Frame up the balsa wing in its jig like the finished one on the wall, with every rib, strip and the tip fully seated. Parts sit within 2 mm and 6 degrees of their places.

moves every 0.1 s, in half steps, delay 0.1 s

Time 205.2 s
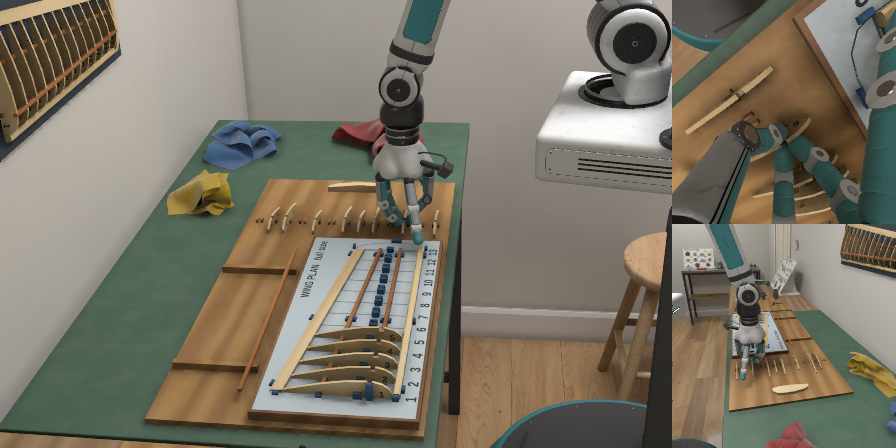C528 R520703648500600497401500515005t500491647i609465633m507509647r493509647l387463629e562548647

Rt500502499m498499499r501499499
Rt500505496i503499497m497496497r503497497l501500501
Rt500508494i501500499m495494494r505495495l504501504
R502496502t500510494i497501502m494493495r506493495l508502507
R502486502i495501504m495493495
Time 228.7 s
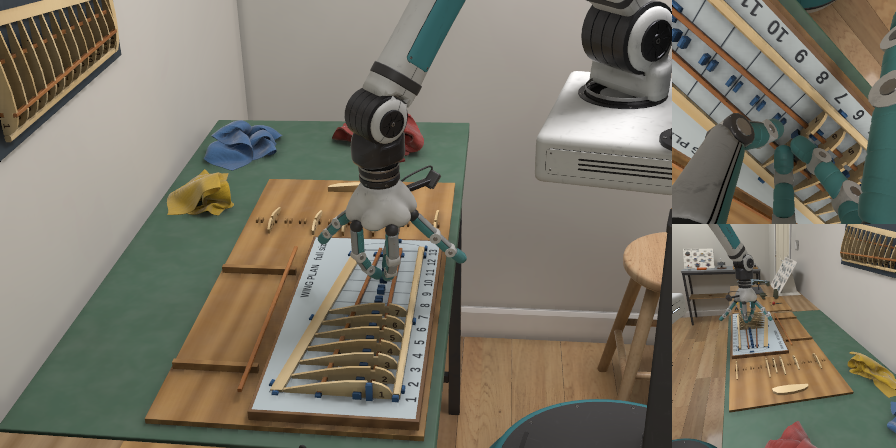C528 R509689583502600504460504408012t500486647i610464632m508512647r492511647l387464629e566550616

R499496568498538498500
R497498568498536498500i503499497
R499500568500536500500
R499498568500536500500i503499497
R499496568498536500500
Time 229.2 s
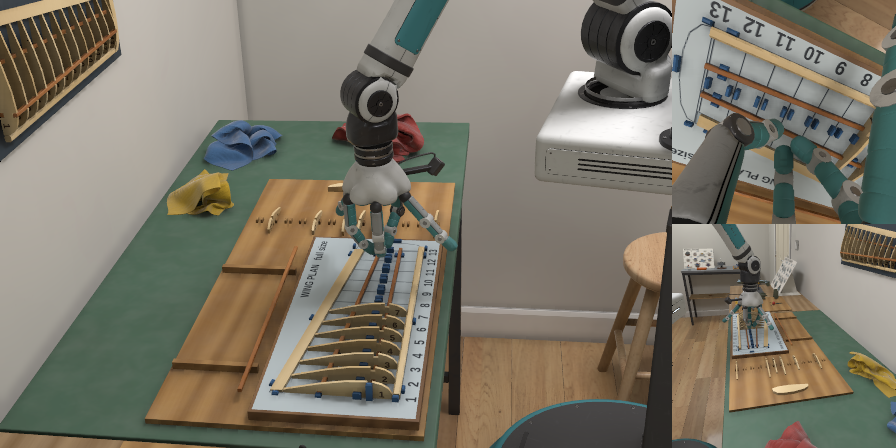C528 R508689600504600501431503427012t500486647i611464631m508512647r492511647l387464629e566548625

R499498568498536500500
R499498568498536500500
R501498568498536500500
R499498568498536500500
R499498566498536500500
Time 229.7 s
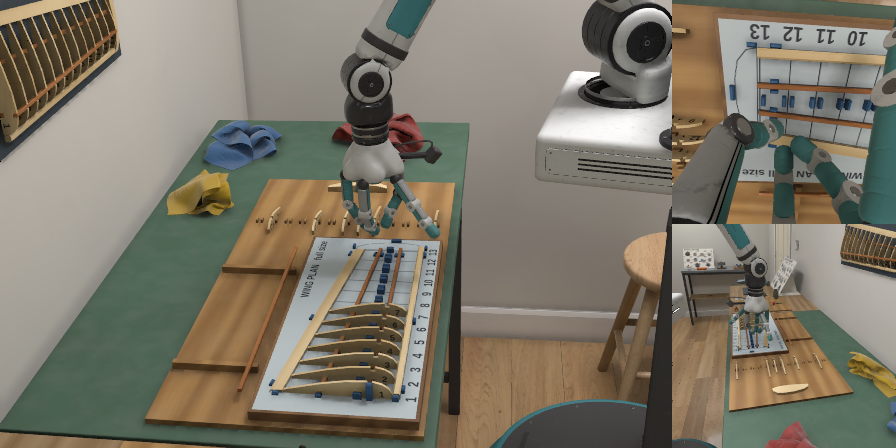C528 R507689619504600497411502454012t500486647i611464631m508512647r492511647l387464629e567546634

R499498566500536500500
R501498568500536502500
R501500568498536502500
R499500568498536502500
R499502568500536500500
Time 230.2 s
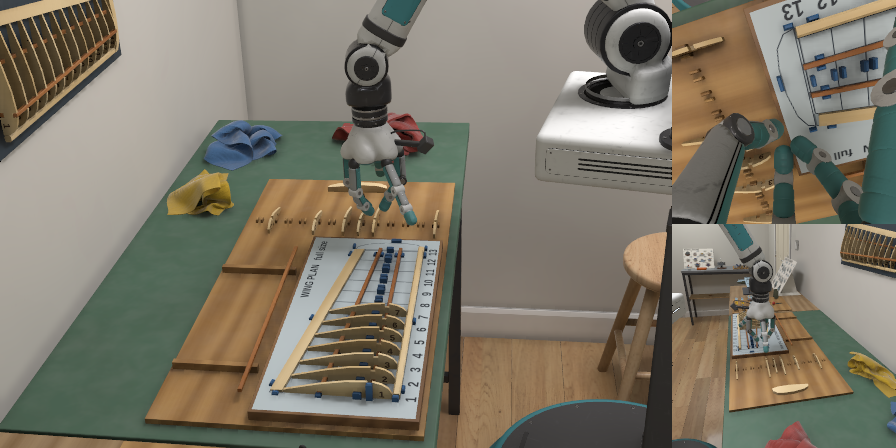C528 R507689636501600494401501487012t500486647i611464631m508512647r492511647l387464629e567545642

R499508564500536500500
R499516562498536502500
R500528548498530502500
R503538526500516502500
R502534506502506500500
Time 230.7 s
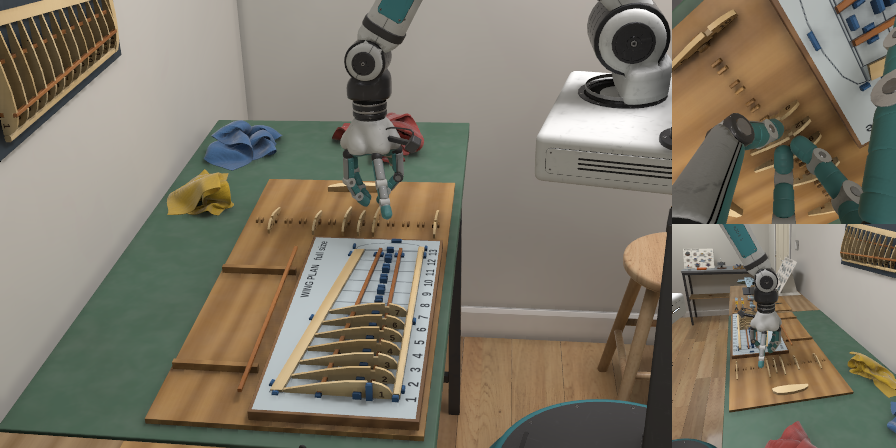C528 R506695650499600492401500514012t500486647i611464631m508512647r492511647l387464629e563548649

R502516500
R502502500
R504498502500500502500
hold
hold
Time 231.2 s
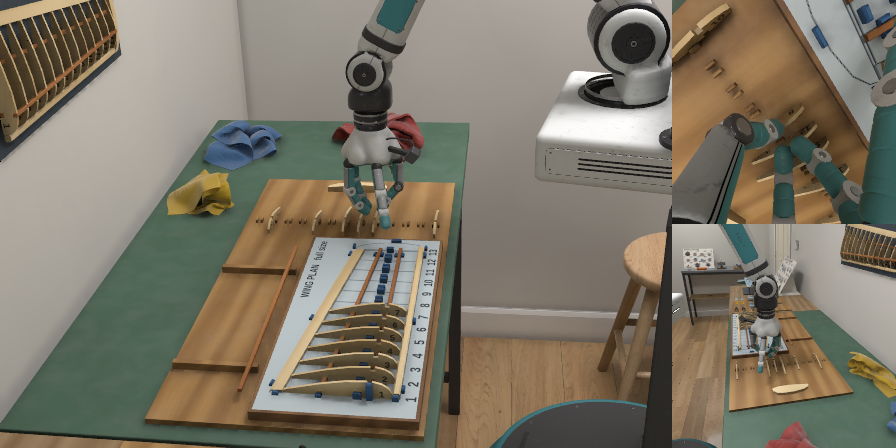C528 R506697650499600493401500515012t500486647i611464631m508512647r492511647l387464629e561549649

R502514500
R502528502
R500528502
R500520502
hold
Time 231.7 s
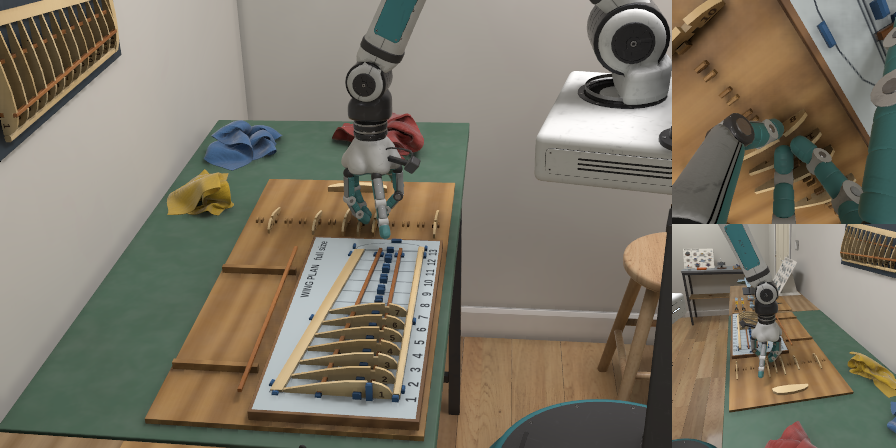C528 R506703650499600493401500515012t500486647i611464631m508512647r492511647l387464629e557552649

hold
hold
hold
Rt500502500i501499499m499498500r502498500
Rt500506500m497495500r504496500
Rr504495500
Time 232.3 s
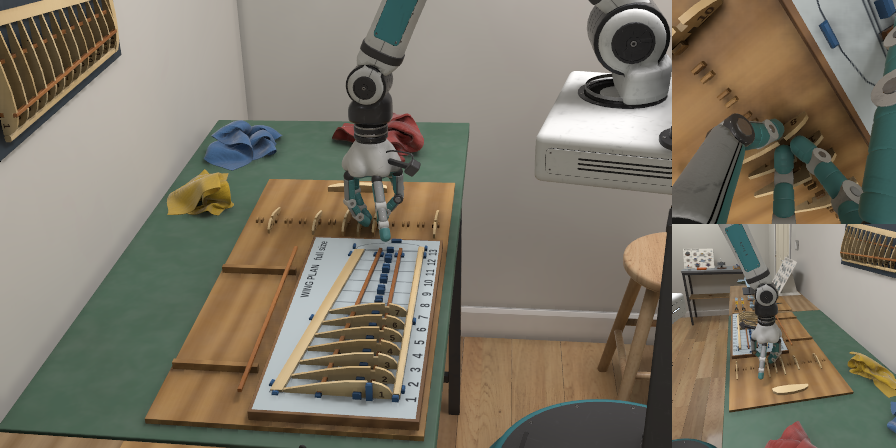C528 R506703650499600493401500515009t500488647i612463630m508510647r493510647l387464629e557552649

Rt500506499i501500499m496495499r504495499
Rt500505499m495494501r505494501
R502490500t500504498m496496499r504496499l501500501
R502476500t500506496i499501501m495495495r505494495l502501502
R502456502t500510493i496501504m493492491r507492491l505501504
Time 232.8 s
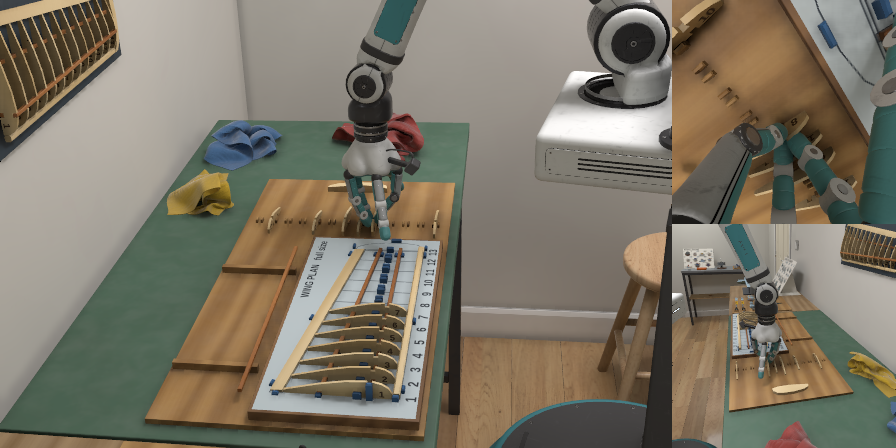C528 R506701650499600493401500515002t500491647i611464631m507507649r494507649l388464629e558551649

R504444498500498500500i494502505r506493492l506502505
R503448482500486500500t500508495i493502506m494493494l506502505
R504460464500472500500i494502505l506502505
R506474452500464500500i494502504l506502505
R505486446500464498500r506493495l506502504
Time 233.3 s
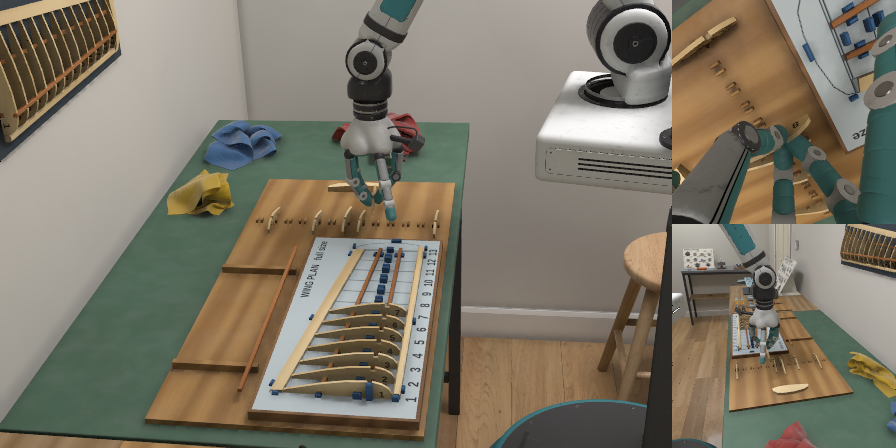C528 R506690643500600494400499498002t500493646i602467638m506508647r494507647l396466636e567545645

R505492442498464498500l506502504
R505496440498464500500l506502504
R505498442498464500500l507502504
R505498442500462500500l507502504
R505498442500462500500l507502504
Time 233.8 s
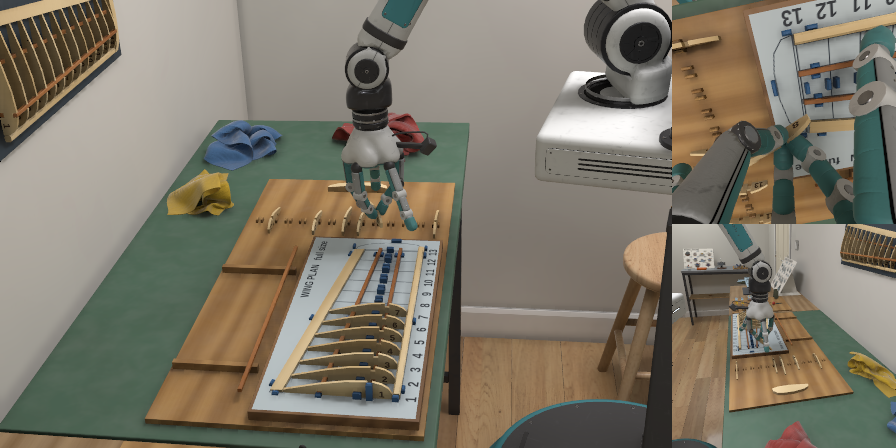C528 R507689627503600494407500464002t500493646i595469643m506508647r494507647l405469642e567545638

R505498440498464500500
R507498440498464500500
R507498442500464500500
R505498442500464500500
R505498442498464500500
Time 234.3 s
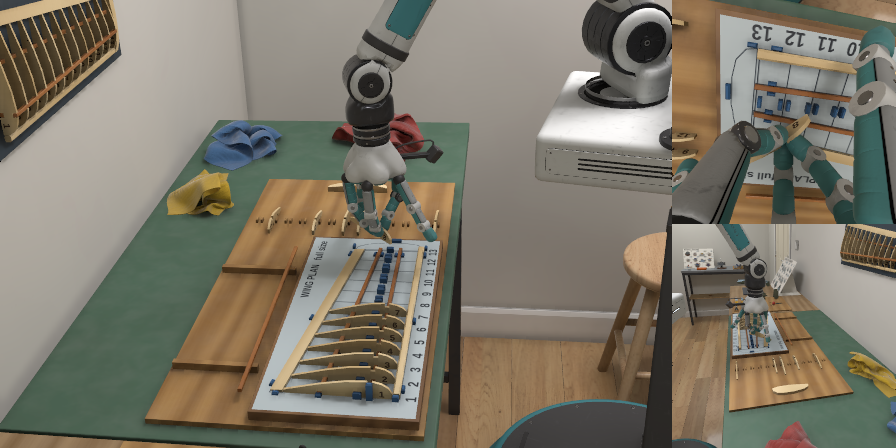C528 R508689611505600495424501435002t500493646i595469643m506508647r494507647l410471645e566546631

R505498442498464500500
R505498440498464502500
R507498440500464500500
R507498442500464500500
R505500442498464500500
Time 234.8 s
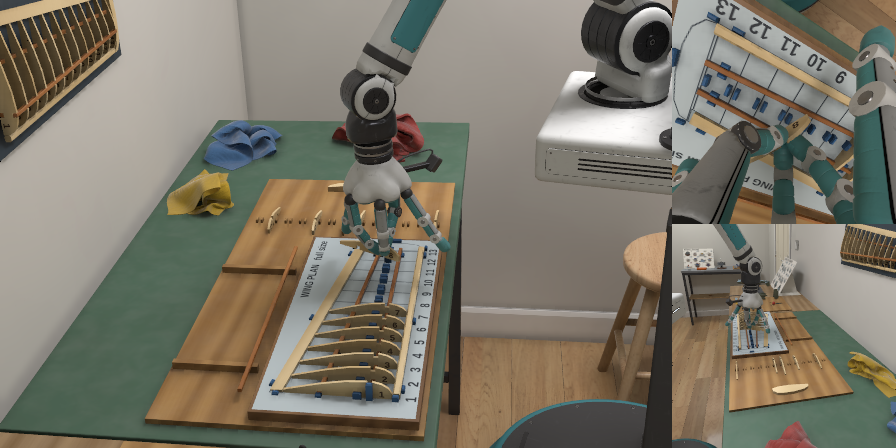C528 R509689596506600497447501415002t500493646i595469643m506508647r494507647l410471645e566548625

R505502442498464500500
R505506442500464500500
R505510446498464500500
R504522460498470500500
R503530476498478500500
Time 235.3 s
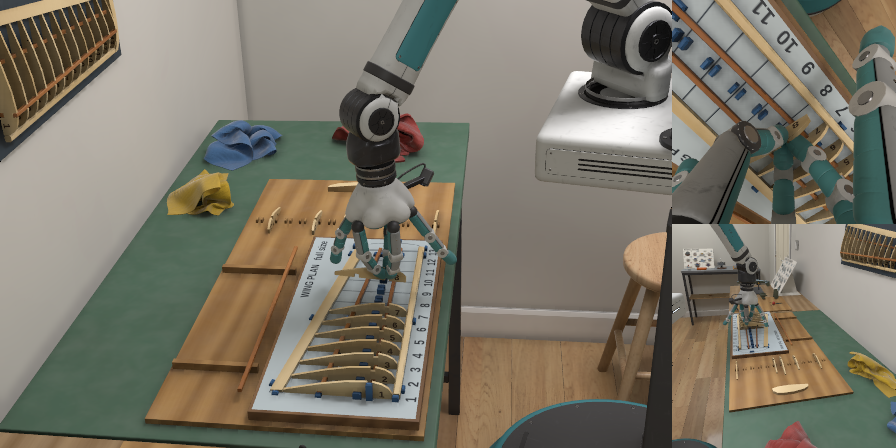C528 R510692580507600499480500402002t500493646i595469643m506508647r494507647l410471645e564553615

R504522490
hold
R502498502500500502500
Rm493493494r505494496l501501500
hold
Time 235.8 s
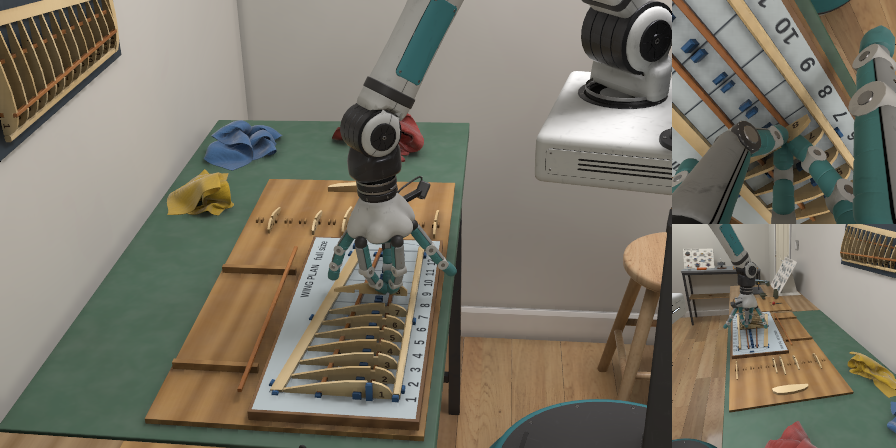C528 R510695578507600499485500401002t500493646i595469643m506508647r494507647l410471645e562555613

hold
R504504502502496498500
R506508502506494498500
R506512502
R504512500
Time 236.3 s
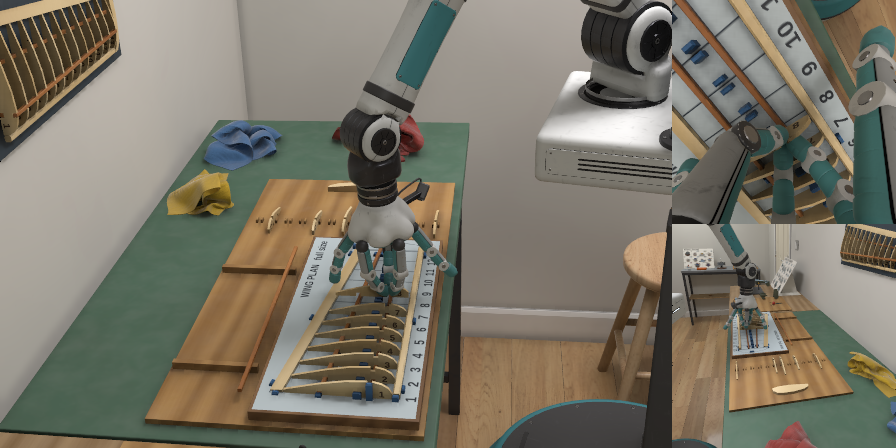C528 R511697578508600502488503401002t500493646i595469643m506508647r494508647l411472645e561556612

R502512502
R500510502
R502506502m493492494r506492494
hold
hold
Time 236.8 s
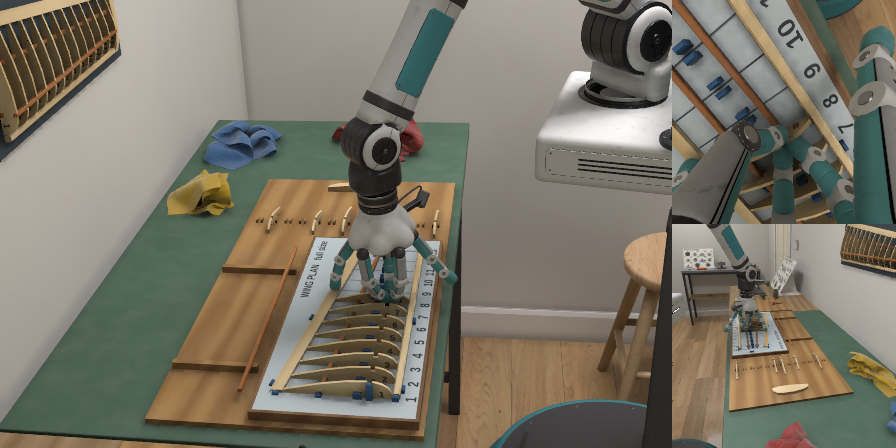C528 R511700579508600502488503401002t500493646i595469643m506508647r494507647l411472645e560557611

hold
Rt500506497i504499497m495494496r505494496
Rt500502499i501500499m498498499r502498499
Rt500499500i501500500m500501500r500501500
hold
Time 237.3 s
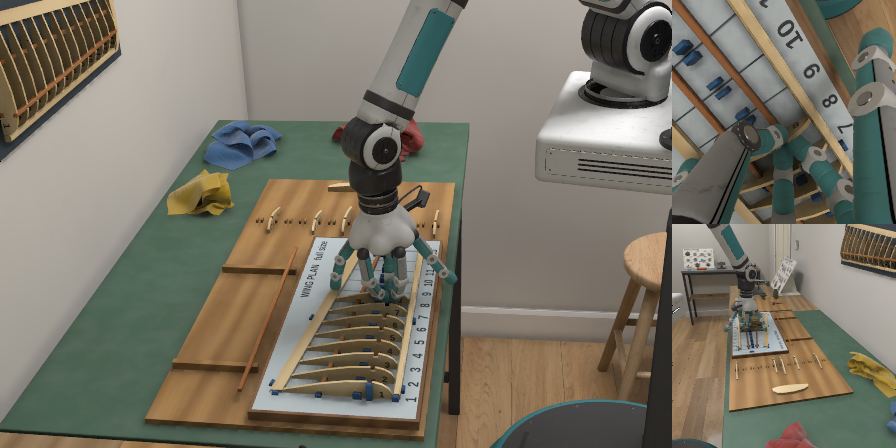C528 R511700579508600502488503401003t500492646i593470644m507508647r493508648l411472645e560557611

Rt500499499m500501499r499501499
Rm500501499
Rt500497500i504499498m501502500r498502500l496499498
Rt500496500i503499498m502502500r498503500
Ri504498497r499502500l494498497
Ri509497493m501501500l489496494
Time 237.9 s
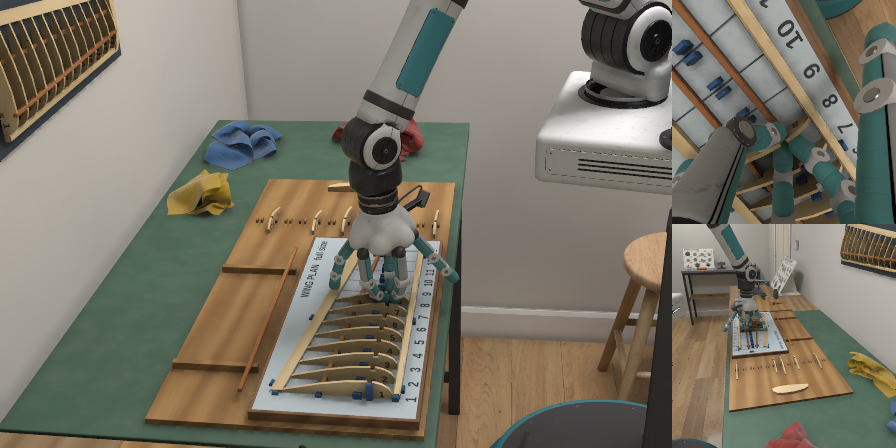C528 R511700579508600502488503401009t500489646i597469642m508511647r491510647l409471644e560557611

Rt500499501i509497494l488495492
R502490502i514496489r501500500l487495491
R502480502i510497492l489496492
R502472502i506498495m499500500l491497493
R502470502i505498495
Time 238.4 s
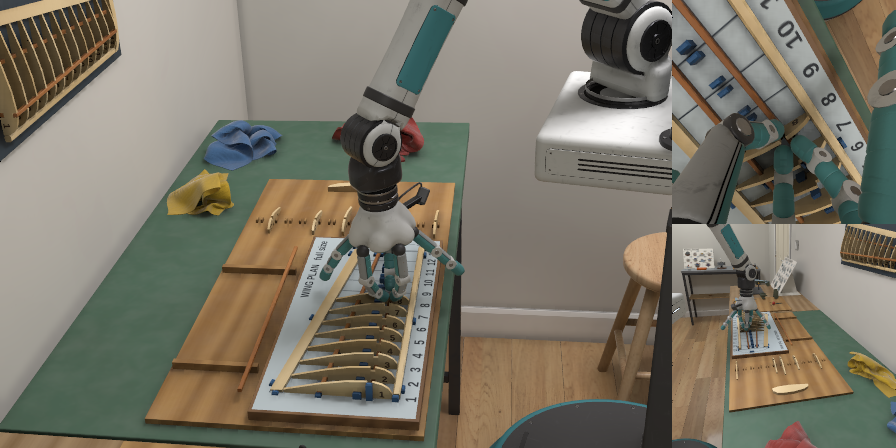C528 R511697579508600502488502401012t500486647i609465633m509511647r492511647l391464633e562555612

R502480500
Rl498499498
Ri504499496l497499497
R502498502i502499498
R502494504
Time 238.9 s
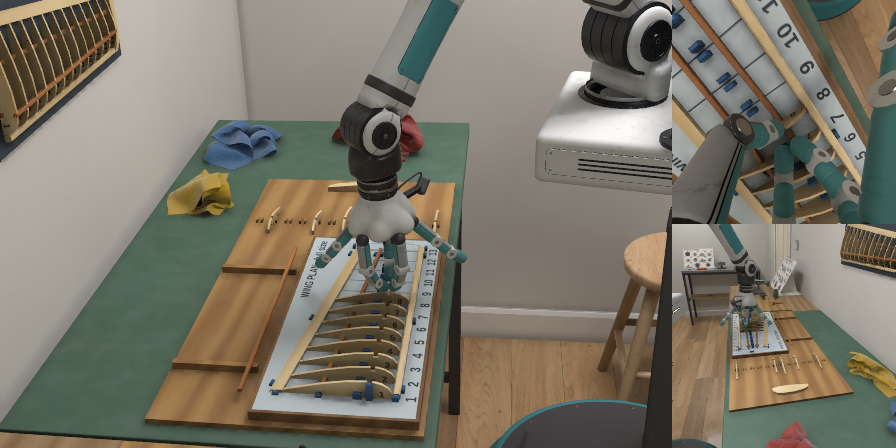C528 R511694579508600502488503401012t500486647i610464632m508511647r492511647l388463630e563554613

R500484508500506500500i503499497
R499476516500516500500
R494476534500526500500
R490480553500532500500i504499496
R487488561498536500500
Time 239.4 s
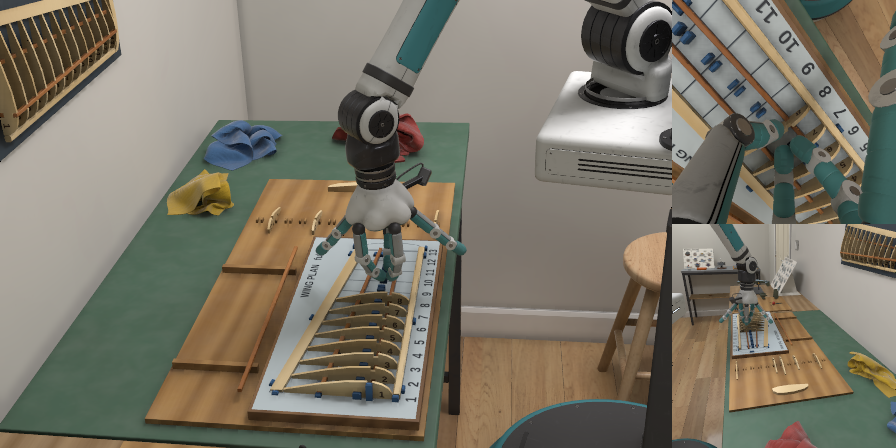C528 R510690584508600501474503403012t500486647i610464632m508511647r492511647l389463630e564551618

R487492563498538500500
R487496563500538498500
R487496563500536500500
R487498563500536500500
R487498563500536500500
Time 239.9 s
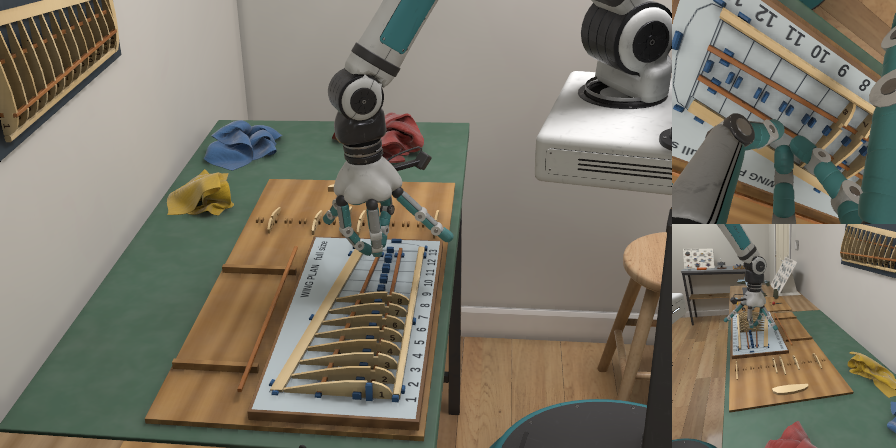C528 R505689600508600496443502418012t500486647i611464631m508511647r492511647l389463630e563549627

R487498563500536500500
R489498563500536500500
R489498563500538500500
R487498563500538500500
R487498563500536502500
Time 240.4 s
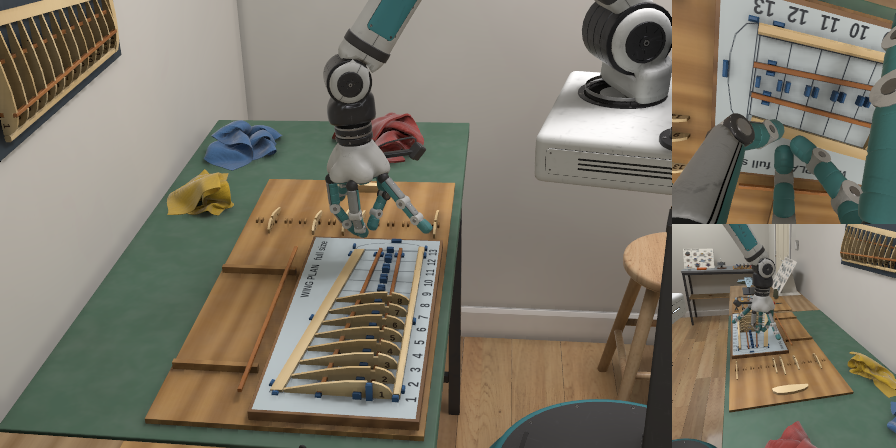C528 R501689617507600493418502442012t500486647i611464631m508511647r492511647l389463630e562548635

R487498561500536502500
R487498561500536500500
R487498563500536500500
R487498563500538502500
R489500563500538502500
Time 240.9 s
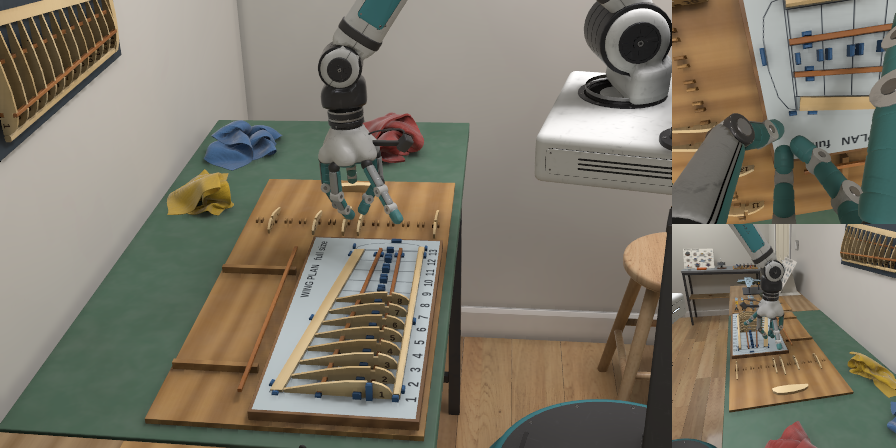C528 R497689633504600491404501473012t500486647i611464631m508511647r492511647l389463630e561549643

R489502563500536500500
R487504561500536500500
R489512559500536502500
R490522553500534502500
R496534532500524500500
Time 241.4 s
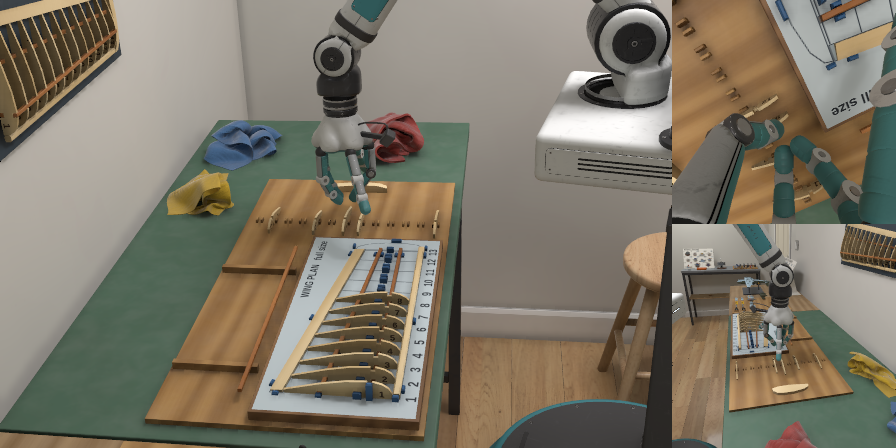C528 R493691649500599490400500507012t500486647i611464631m508511647r492511647l389463630e558551650

R499540512500512500500
R502526502
hold
R504498500
hold
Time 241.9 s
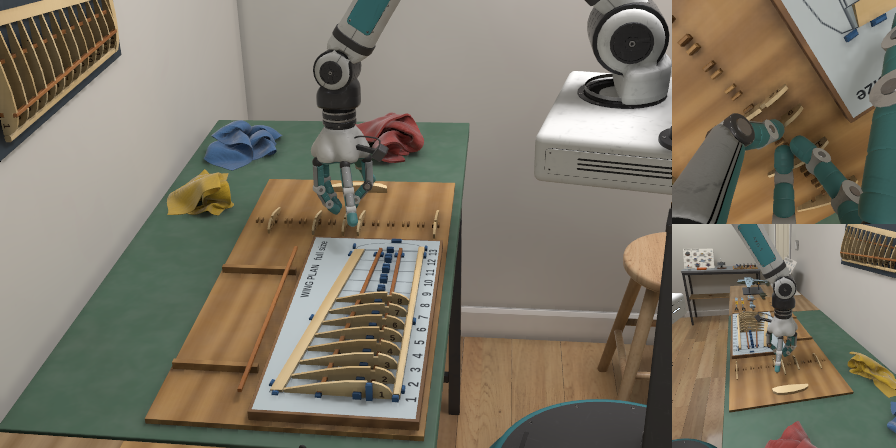C528 R493697652499599490401500515012t500486647i611464631m508511647r492511647l389463630e555554651

hold
hold
R502514502
R502528502
R502528502
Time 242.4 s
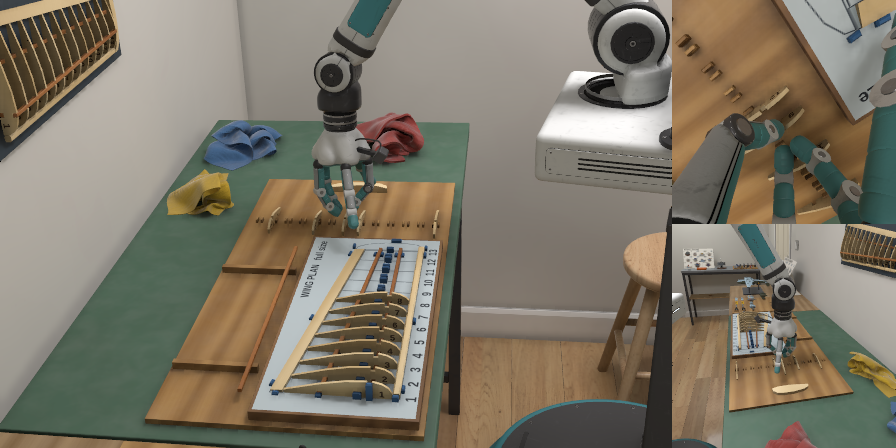C528 R493701652499599490401501515012t500486647i611464631m508511647r492511647l389463630e553556651

R500518502
R502510502
hold
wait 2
Rt500504500i502499498m498496500r503497500l499500499
Rt500505500m497495500r503495500
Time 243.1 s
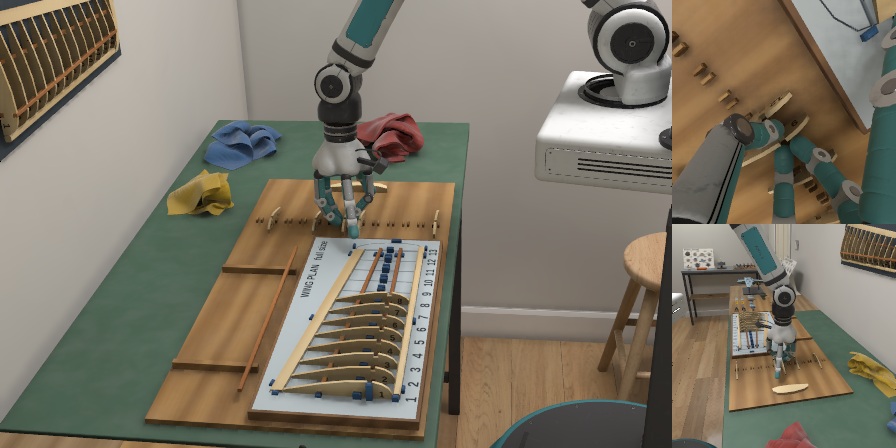C528 R493704652499599490401500515011t500486647i611464631m508511647r492511647l389463630e551557652

Rt500505500r504495500
Rt500505500m495494501r505494501
Rt500502499r505495501
Rt500505497i500500499m496495496r504496496l499500499
Rt500508494i497501503m494493492r506493492l502501502
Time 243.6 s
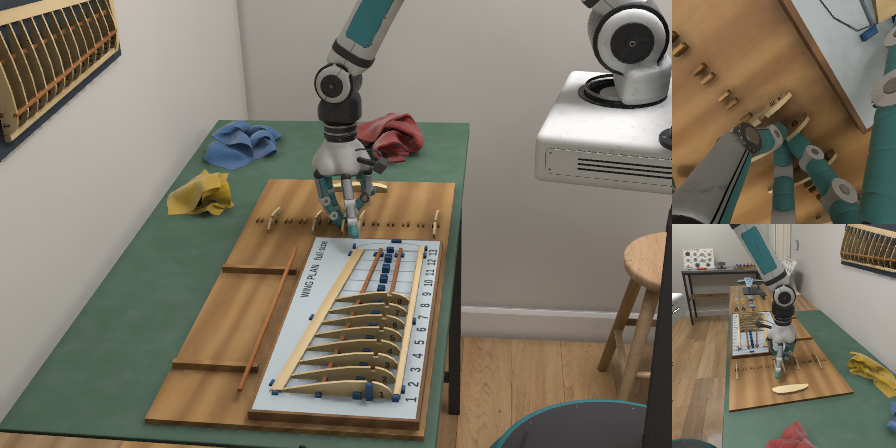C528 R493703652499599490401500515003t500491648i611464630m507507651r494507651l390464632e551557652

Rt500509494i494502505m493493491r506493491l505502504
R502492500i493502505l506502505
R502482500i494502505m494493494l506502505
R502466502t500507496i494502505l506502505
R502448502i494502504r506493495
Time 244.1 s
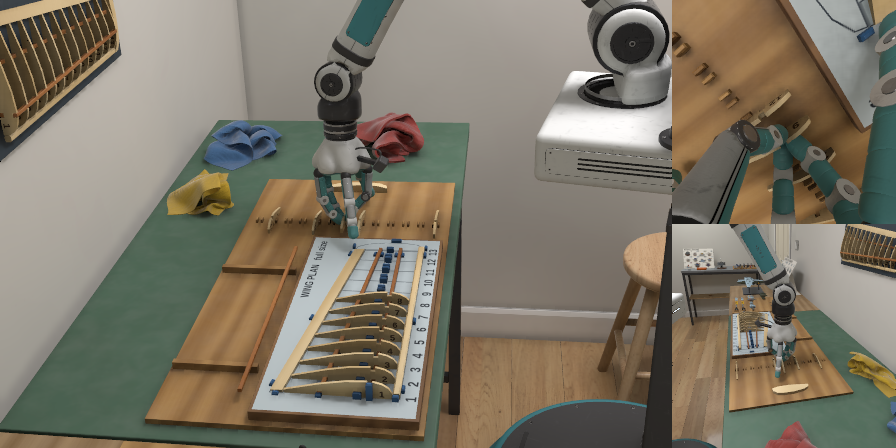C528 R492701652499599490401500515002t500492646i603466637m506507647r494507647l396466637e553555651

R506444492500492500500i496501503l503501502
R511452475500478500500
R514468461500468500500i498501501
R516480451500464500500i500501500m495493495l502500501
R518490447500462500500
